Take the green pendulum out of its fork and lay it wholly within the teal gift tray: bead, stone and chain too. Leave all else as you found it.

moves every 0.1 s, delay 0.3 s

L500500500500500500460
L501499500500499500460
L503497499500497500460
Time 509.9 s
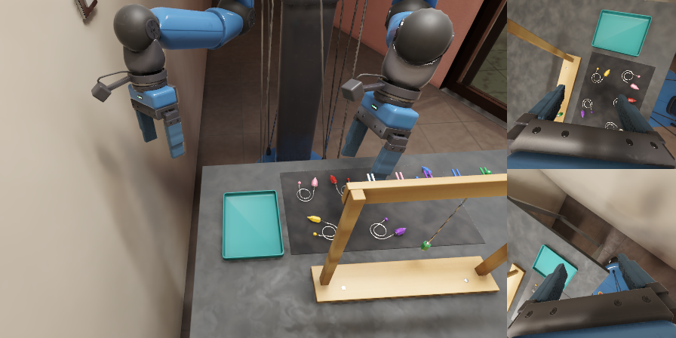C549 R447614364501596474427519565094e484581447 L545608342475592469483527595094e585579432

L507495497501493501460
L511492495501490502460
L515490494501486502467
L518489493501484503500
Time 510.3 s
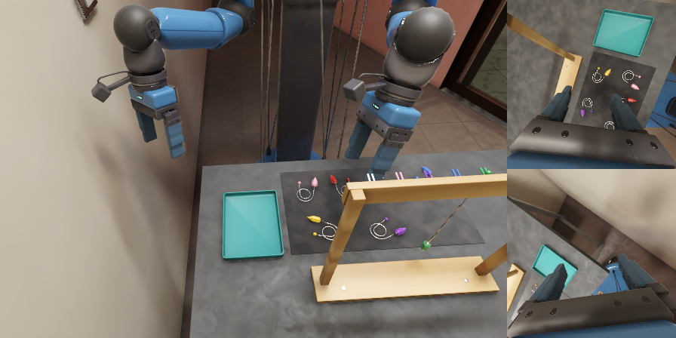C549 R447614364501596474427519565094e484581447 L546607341476592468477527594057e585579431

L518488492501483503500
L518487492500482503500
L518488492500482503500
L519488492500483504500
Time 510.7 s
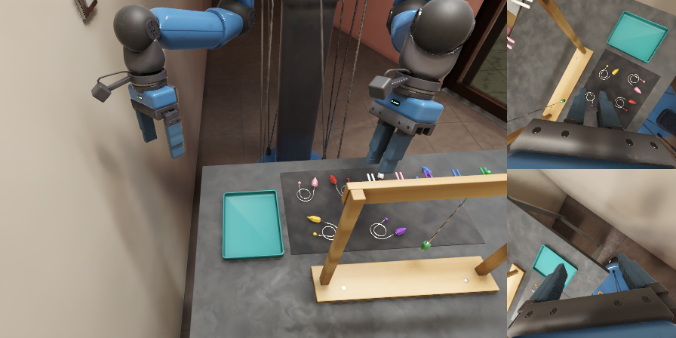C549 R447614364501596474427519565094e484581447 L552603339479591465459524588024e586579431

L519487492500483504500
L518487492500483504500
L518487491499483504500
L519488492499483504500
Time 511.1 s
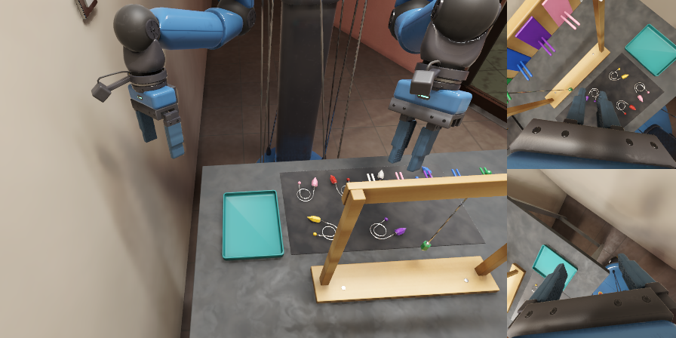C549 R447614364501596474427519565094e484581447 L561597335484590460435521573024e587578429

L519488492499483504500
L518488492499483505500
L517488492499484505500
L515490493499486504500
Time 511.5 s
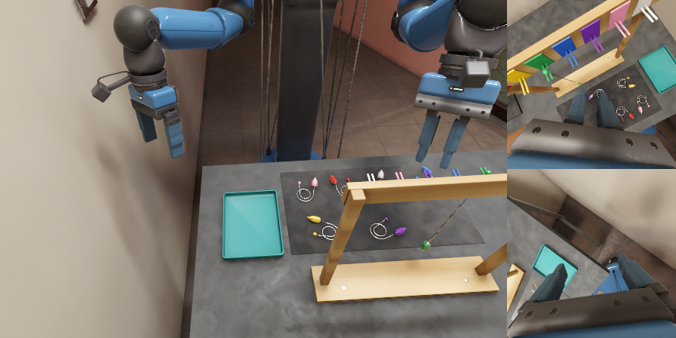C549 R447614364501596474427519565094e484581447 L570591331490589456415516551024e588578426

L511493495499489503500
L507495497499493502500
L504497499
L501498500500499500500
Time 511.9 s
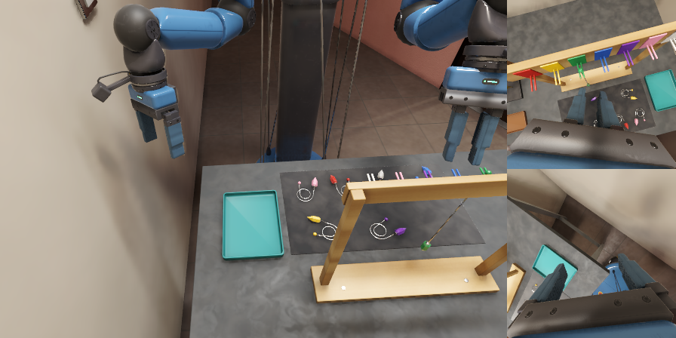C549 R447614364501596474427519565094e484581447 L576587328494588453406511533024e588577424

L500499500
hold
hold
L500503498
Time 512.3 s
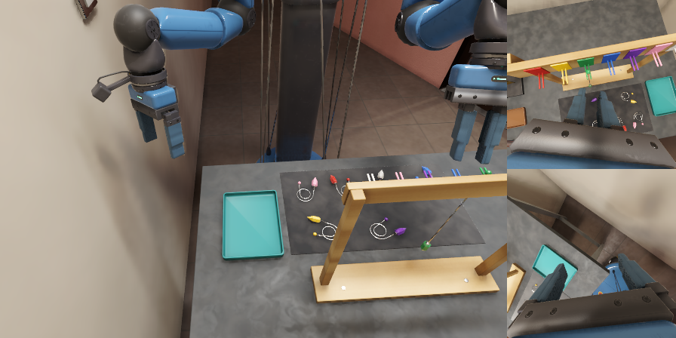C549 R447614364501596474427519565094e484581447 L577586328495588452405510528024e588577423

L500507494
L501512490
L501517486499501499500
L501518485
L501514486
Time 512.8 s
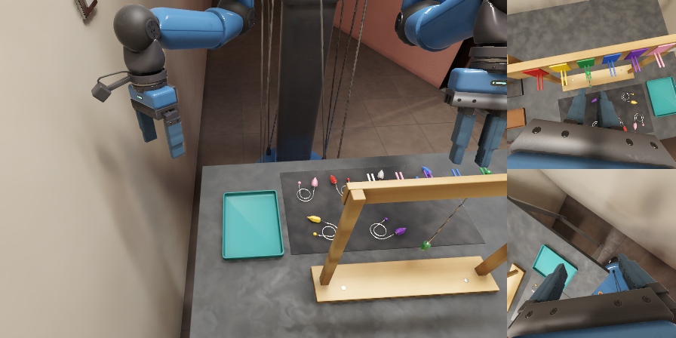C549 R447614364501596474427519565094e484581447 L577588326495588452405510529024e588577422

L501510489
L500506493
L500502496
hold
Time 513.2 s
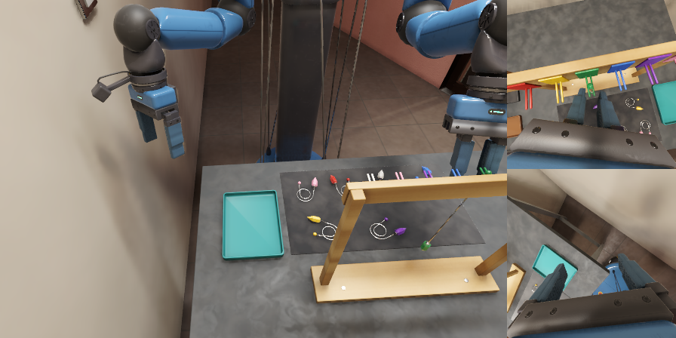C549 R447614364501596474427519565094e484581447 L578595319495587452405511529024e588576420

hold
L500500500500500500476
hold
hold
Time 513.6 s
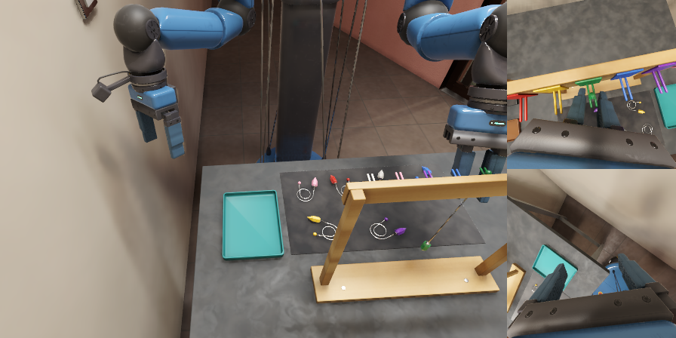C549 R447614364501596474427519565094e484581447 L578596318495587452405511529024e588576420

hold
hold
hold
hold
hold
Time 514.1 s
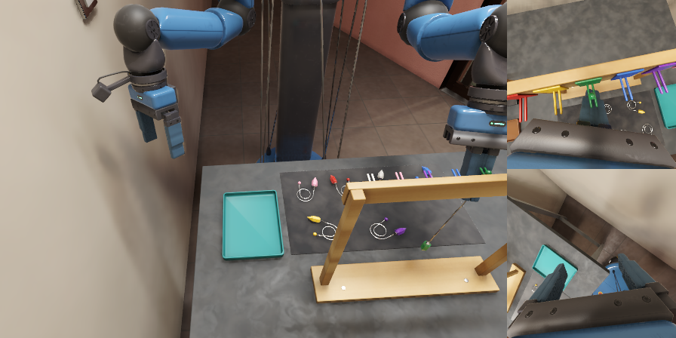C549 R447614364501596474427519565094e484581447 L578597318495587452405511529000e588576420

hold
hold
hold
L500497504
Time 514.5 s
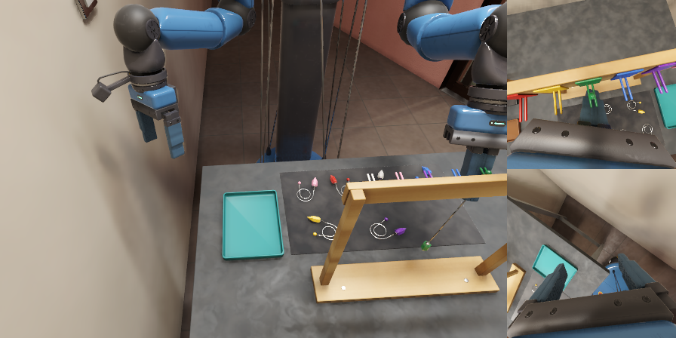C549 R447614364501596474427519565094e484581447 L578597318495587452405511529000e588576420

L499494508
L499490512
L499487515
L499486516
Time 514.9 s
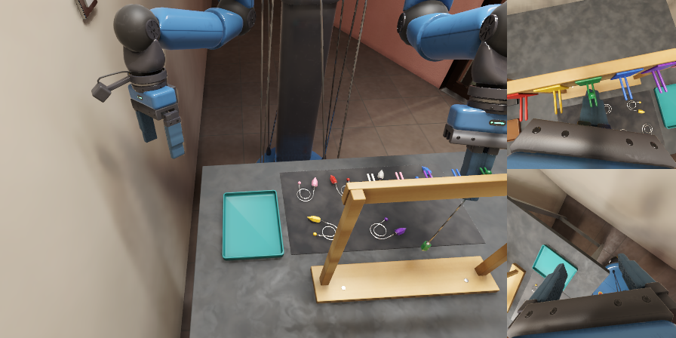C549 R447614364501596474427519565094e484581447 L578596319495587452405511529000e588576421

L499486517
L499486521
L499488523
L499491521
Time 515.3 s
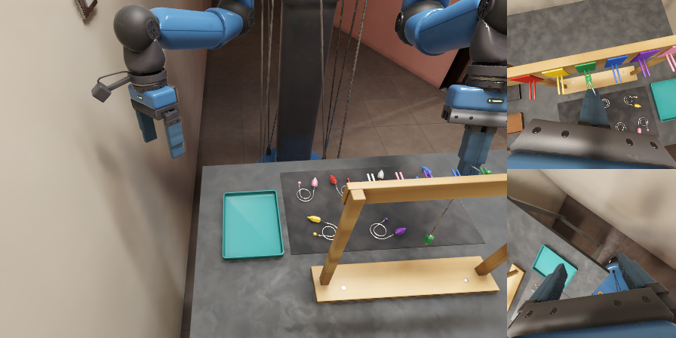C549 R447614364501596474427519565094e484581447 L577590325495587451405511529000e588577424

L499494516
L499497508
hold
hold
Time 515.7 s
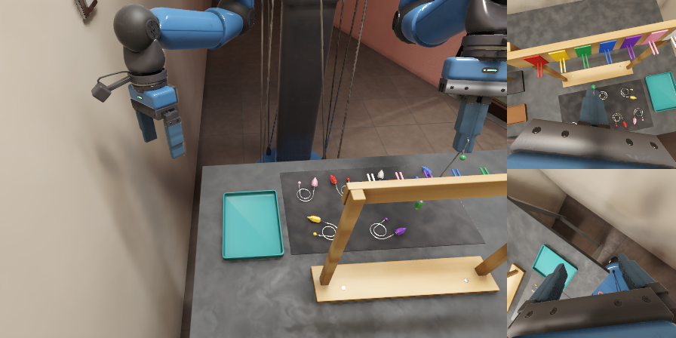C549 R447614364501596474427519565094e484581447 L577586334495587451405511529000e589578428

hold
hold
hold
hold
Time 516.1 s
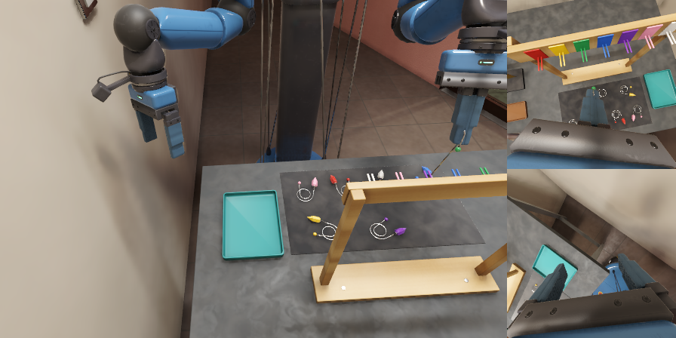C549 R447614364501596474427519565094e484581447 L577585336495587452405511529000e589579430

hold
hold
hold
hold
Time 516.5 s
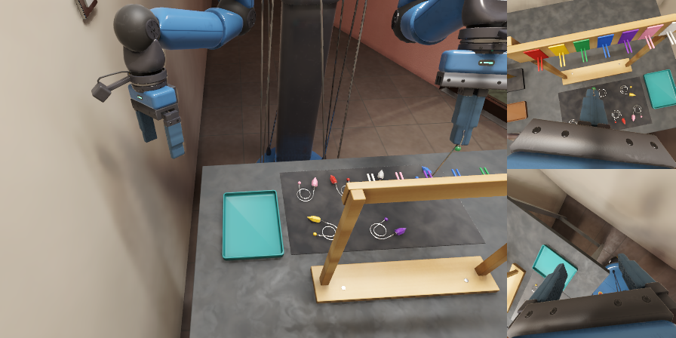C549 R447614364501596474427519565094e484581447 L577585336495587452405511529000e589579430

hold
hold
hold
hold
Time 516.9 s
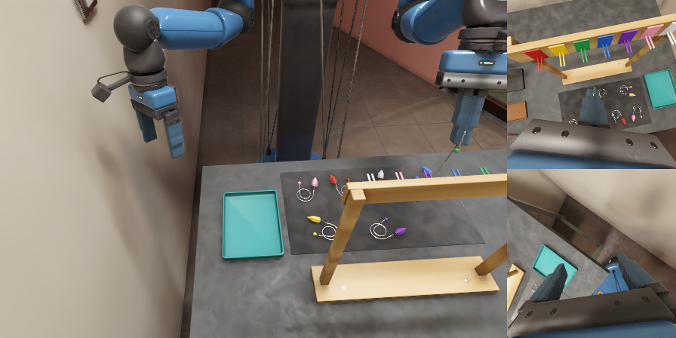C549 R447614364501596474427519565094e484581447 L577585336495587452405511529000e589579430

hold
hold
hold
hold
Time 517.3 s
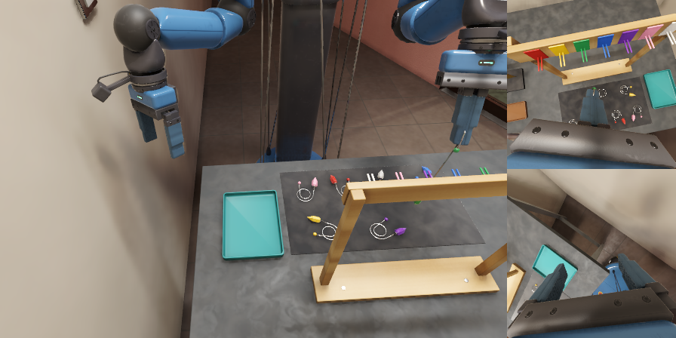C549 R447614364501596474427519565094e484581447 L577585336495587452405511529000e589579430

hold
hold
hold
hold
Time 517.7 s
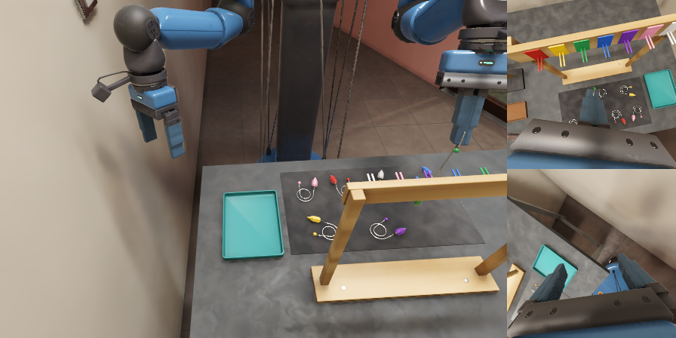C549 R447614364501596474427519565094e484581447 L577585336495587452405511529000e589579430

hold
hold
L497508501500501500500
L494515500500502500500
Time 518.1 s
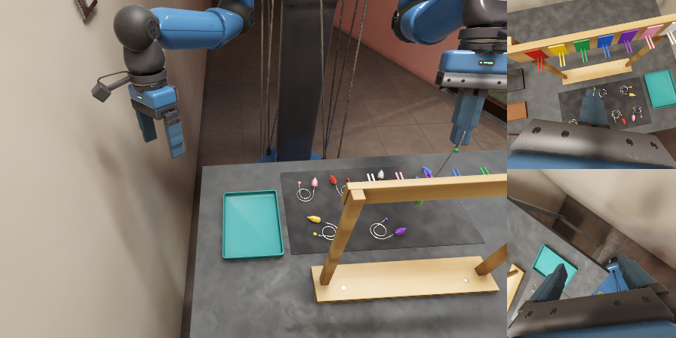C549 R447614364501596474427519565094e484581447 L577585336495587452405511529000e589579430

L488518500500503500500
L481517500500505500500
L473515500500507500500
L467511499500508500500
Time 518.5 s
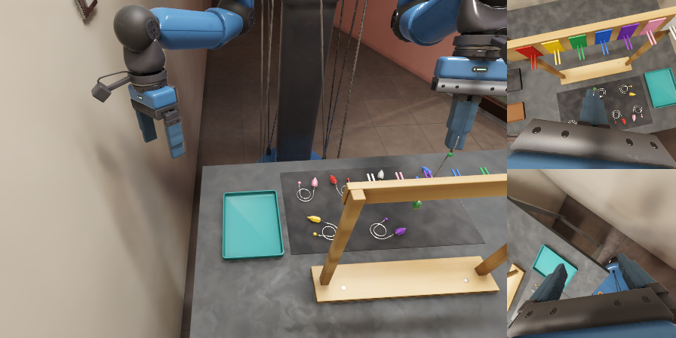C549 R447614364501596474427519565094e484581447 L575589336494587452405511531000e589579431

L461506498501509500500
L455502498501511500500
L449500498500512500500
L446499499500513500500
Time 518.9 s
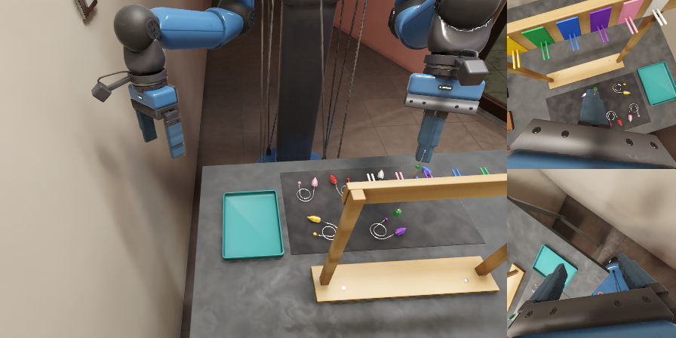C549 R447614364501596474427519565094e484581447 L564595336490588453409511540000e588579433

L446499499501513500500
L446500499501512500500
L445500498500511500500
L446500498500511500500
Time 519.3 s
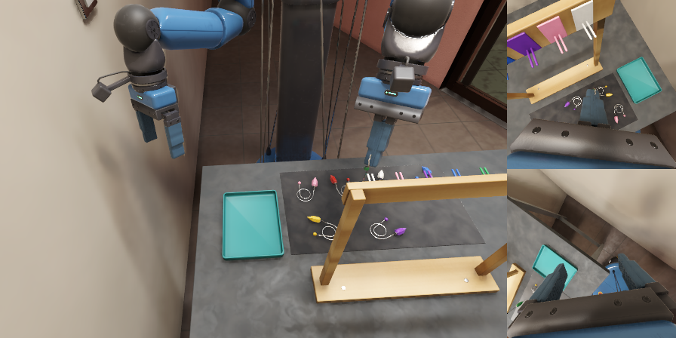C549 R447614364501596474427518565094e484581447 L542596335483588456417511555000e582578427

L449500499501511500500
L453500499501509500500
L458499499500507500500
L464499499500507500500
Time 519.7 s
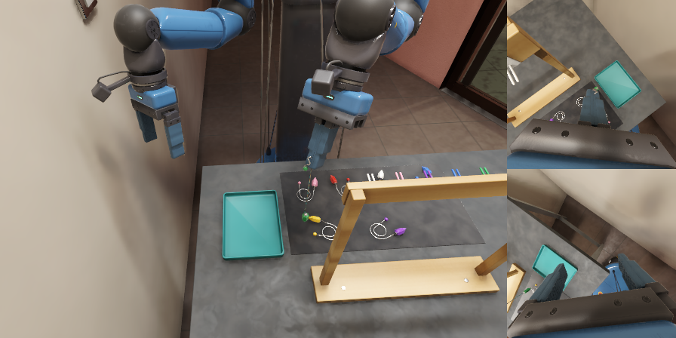C549 R447614364501596474427518565094e484581447 L518596334476589460428511569000e573574419

L473500499500505500500
L479499499500504500500
L486499500
L492500500500501501500
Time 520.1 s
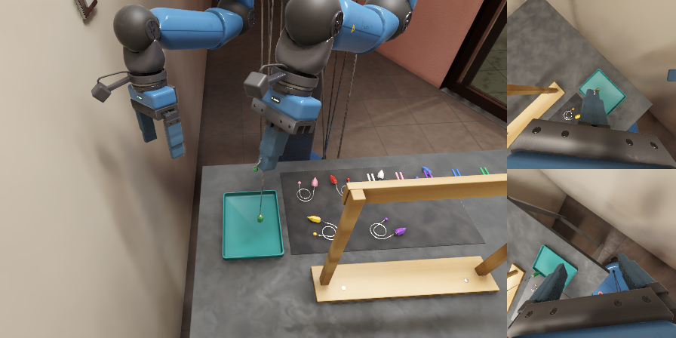C549 R447614364501596474427519565094e484581447 L499596334472589465438511577000e563569413

L497500500
L499499500
hold
hold
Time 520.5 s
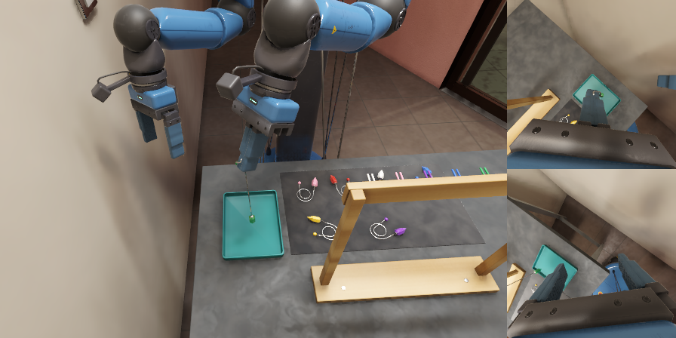C549 R447614364501596474427519565094e484581447 L492596333471589466440511580000e560567411

hold
hold
hold
hold
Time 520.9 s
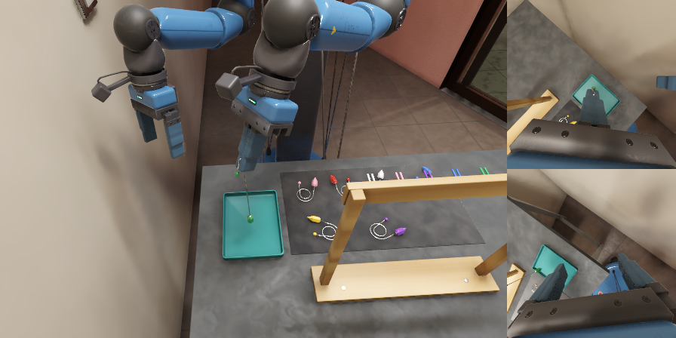C549 R447614364501596474427519565094e484581447 L492596333470589466440511580000e560567411

hold
hold
hold
hold
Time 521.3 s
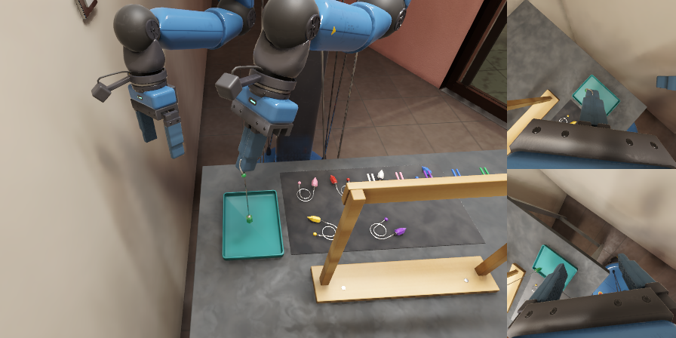C549 R447614364501596474427519565094e484581447 L492596333470589466440511580000e560567411

hold
hold
hold
hold
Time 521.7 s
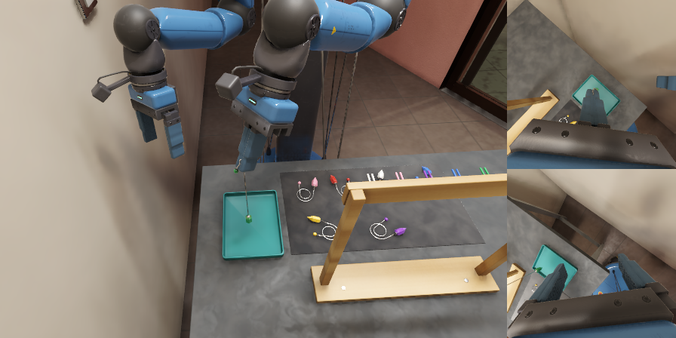C549 R447614364501596474427519565094e484581447 L492596333470589466440511580000e560567411

hold
hold
hold
hold
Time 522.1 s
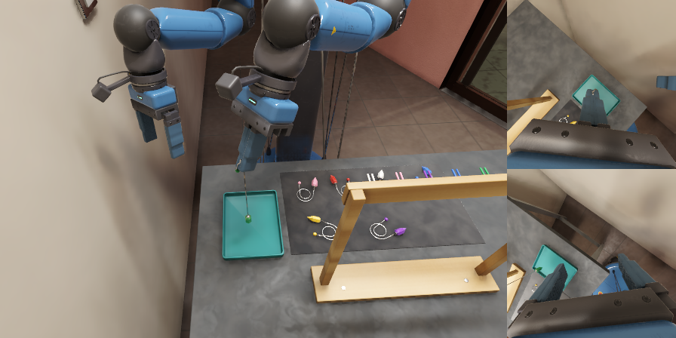C549 R447614364501596474427519565094e484581447 L492596333470589466440511580000e560567411

hold
hold
hold
hold
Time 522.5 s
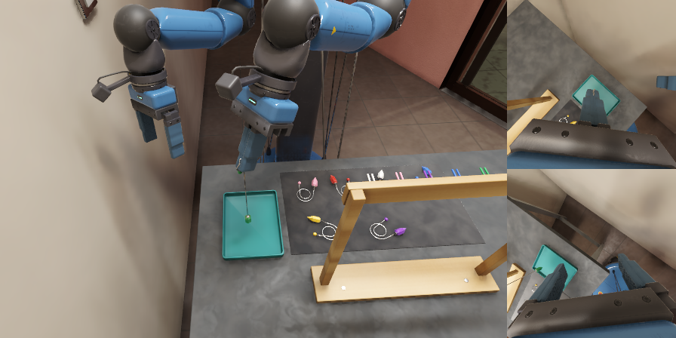C549 R447614364501596474427519565094e484581447 L492596333470589466440511580000e560567411

hold
hold
L500503500
L500507500500501500500
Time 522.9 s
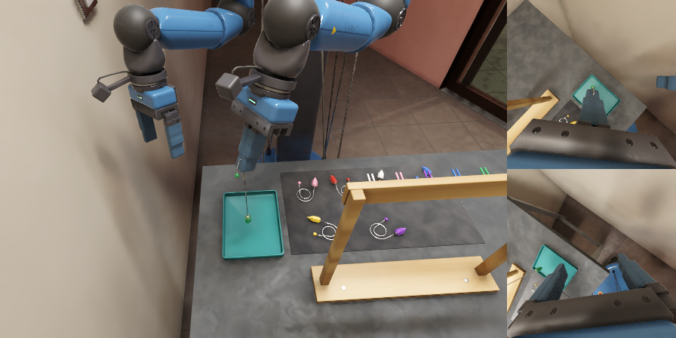C549 R447614364501596474427519565094e484581447 L492596333470589466440511580000e560567411

L500514501
L500520501
L500527503
L501531505501500500500
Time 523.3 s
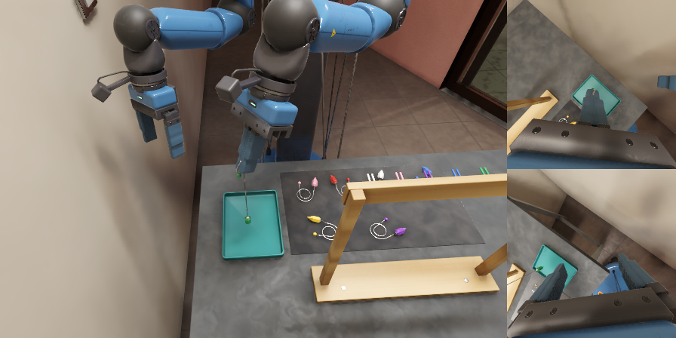C549 R447614364501596474427519565094e484581447 L492598333470589466441511580000e560567412

L502534508
L503535510
L504536512
L504536512501500500500
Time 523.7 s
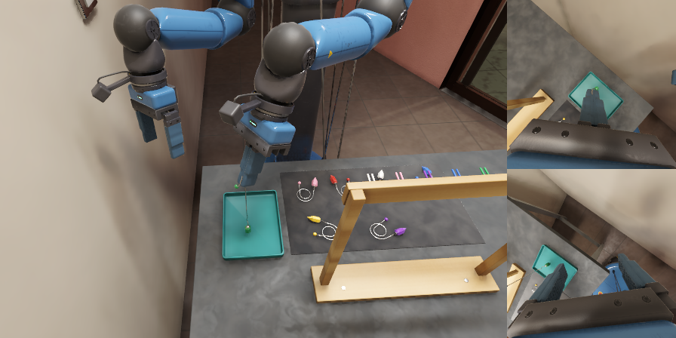C549 R447614364501596474427519565094e484581447 L492611335470590467441510580000e562569414

L504537512
L504536511
L504535511
L504533510500501499500
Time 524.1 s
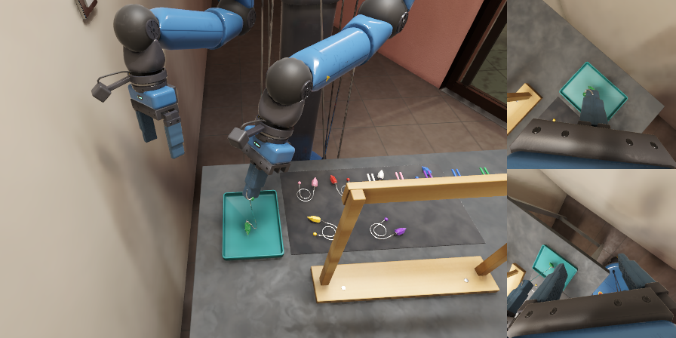C549 R447614364501596474427519565094e484581447 L493625339470590468441510580000e564571418

L503528508
L502521505501500500500
L501513503
L500506501
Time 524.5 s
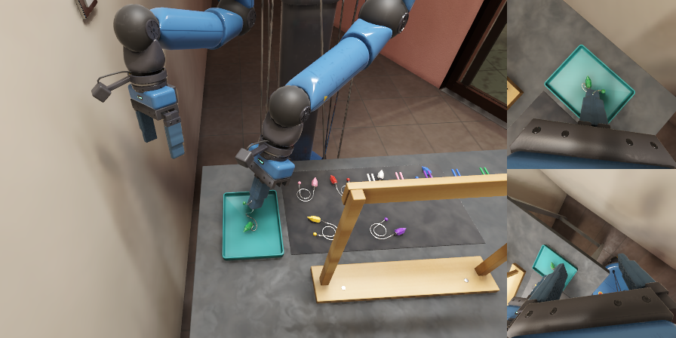C549 R447614364501596474427519565094e484581447 L495641344471590468442510581000e566572420

L500502500
hold
hold
hold
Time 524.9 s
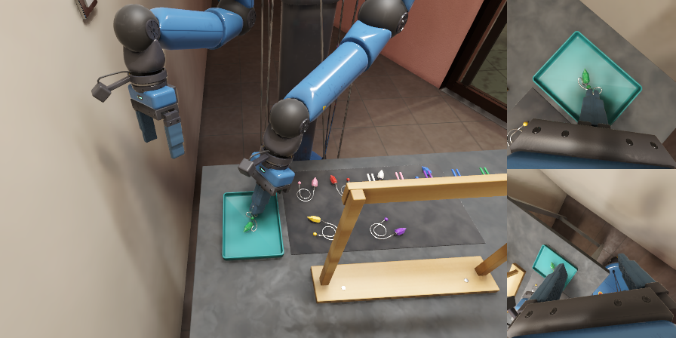C549 R447614364501596474427519565094e484581447 L496648345471590469442509581000e565572420

hold
hold
hold
hold
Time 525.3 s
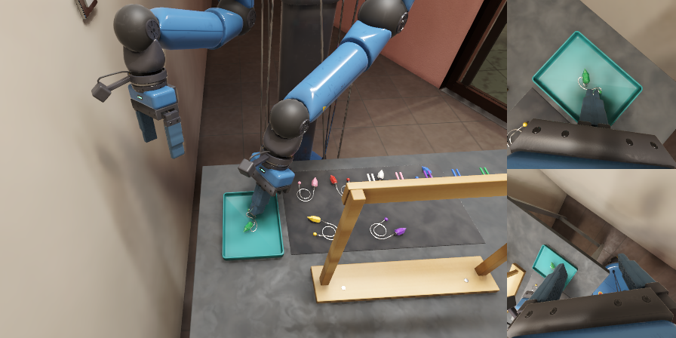C549 R447614364501596474427519565094e484581447 L496648345471590469442509581000e565572419

hold
hold
hold
hold
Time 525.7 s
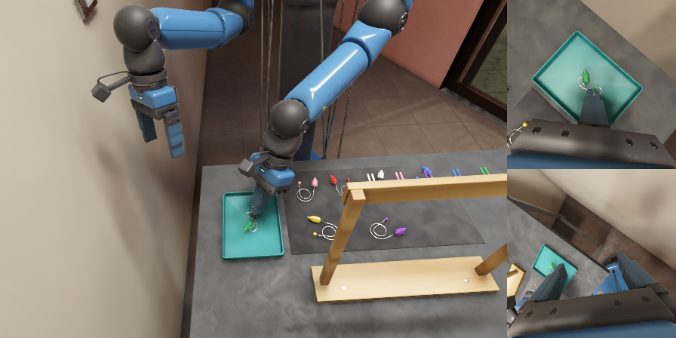C549 R447614364501596474427519565094e484581447 L496648345471590469442509581000e565572419

hold
hold
hold
hold
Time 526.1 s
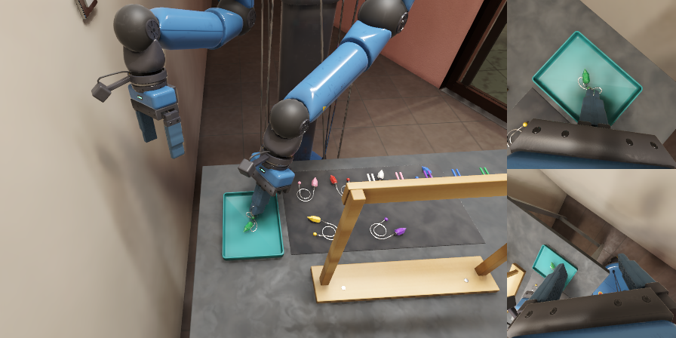C549 R447614364501596474427519565094e484581447 L496648345471590469442509581000e565572419

hold
hold
hold
hold
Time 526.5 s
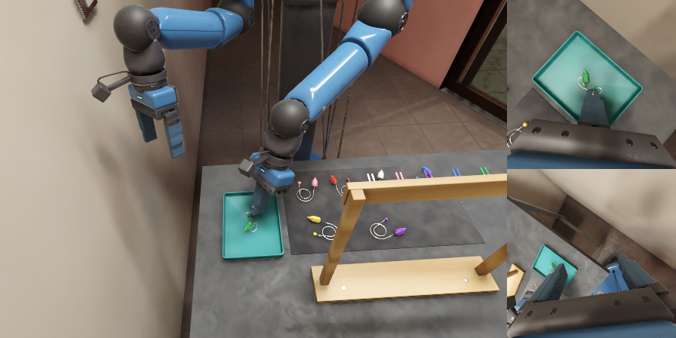C549 R447614364501596474427519565094e484581447 L496648345471590469442509581000e565572419

hold
hold
hold
hold
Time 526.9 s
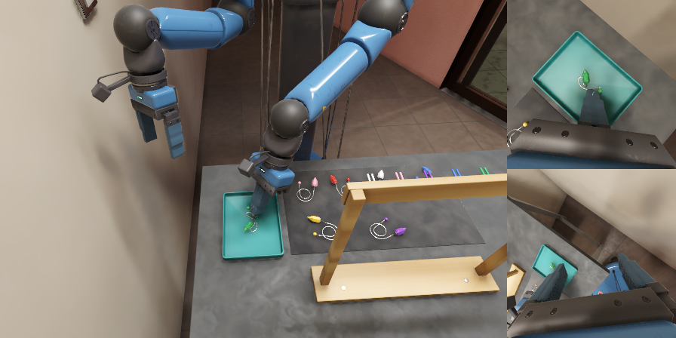C549 R447614364501596474427519565094e484581447 L496648345471590469442509581000e565572419

L500500500500500500528
hold
hold
hold
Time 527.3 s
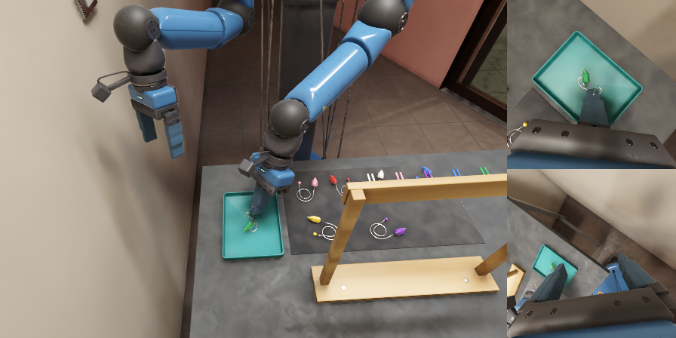C549 R447614364501596474427519565094e484581447 L496648345471590469442509581000e565572419

hold
hold
L500496501
L501491501
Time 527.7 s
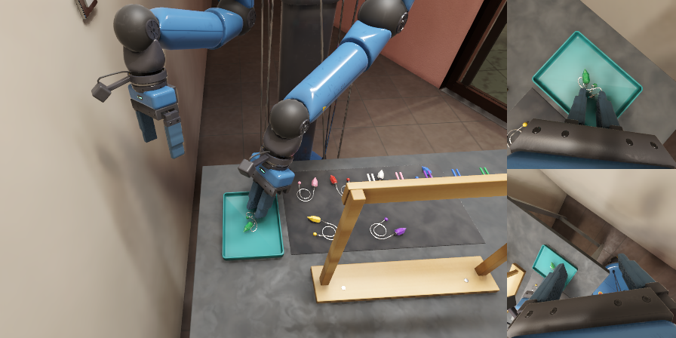C549 R447614364501596474427519565094e484581447 L496648345471590469442509581028e565572419

L503481503
L506470507
L510461511
L512455513
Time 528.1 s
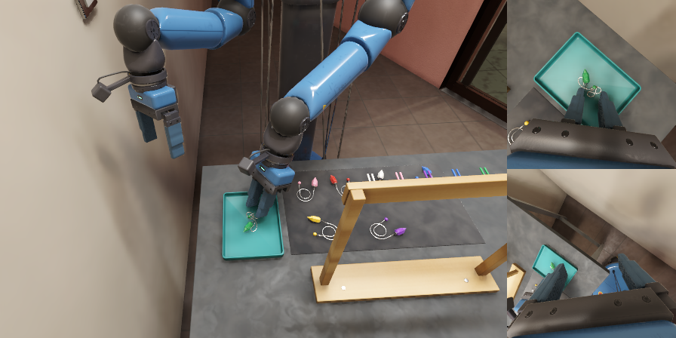C549 R447614364501596474427519565094e484581447 L496646345471590469442509581028e566572420

L512459513
L510469510
L506481506
L502492503
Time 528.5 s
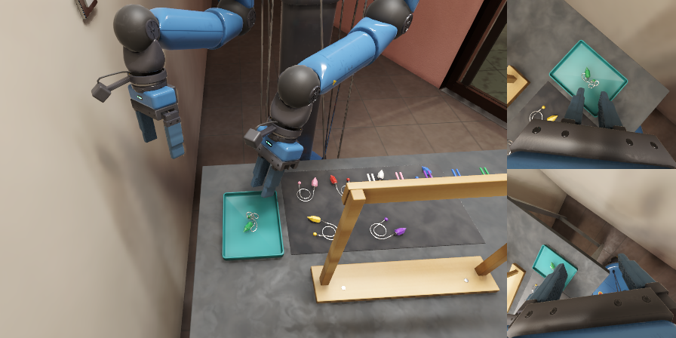C549 R447614364501596474427519565094e484581447 L500630349471590469442509581028e571576426

hold
L500500500
hold
hold
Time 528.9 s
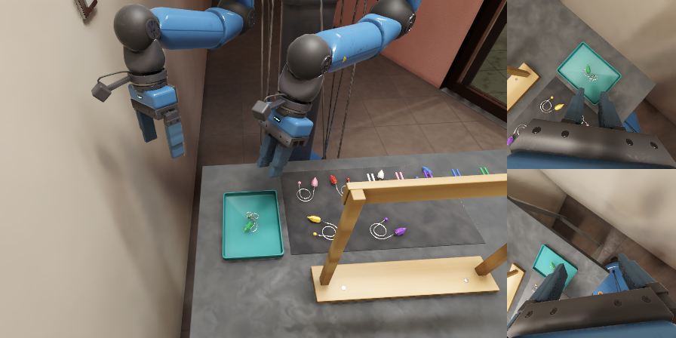C549 R447614364501596474427519565094e484581447 L503620353471590469442509581028e574577429

hold
hold
hold
hold
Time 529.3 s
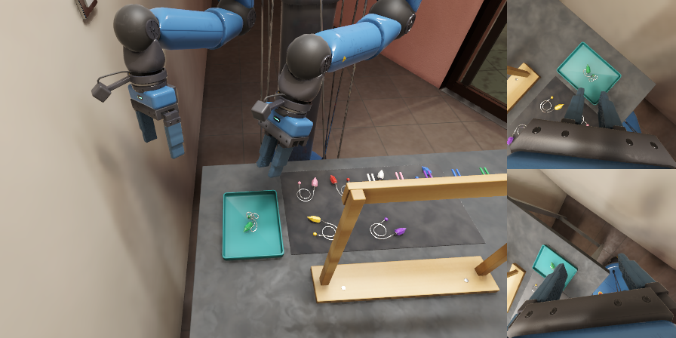C549 R447614364501596474427519565094e484581447 L503621353471590469442509581028e574577429

hold
hold
hold
hold
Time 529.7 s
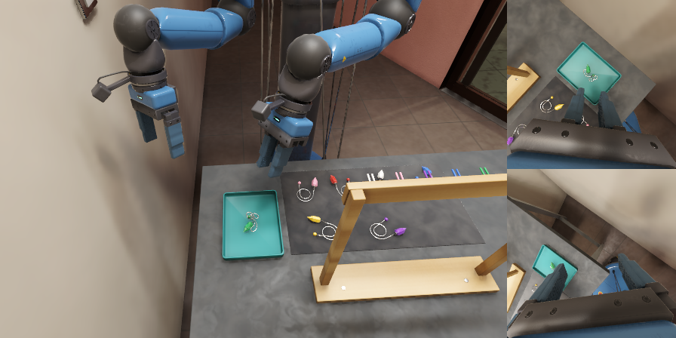C549 R447614364501596474427519565094e484581447 L503621353471590469442509581028e574577429

hold
hold
hold
hold
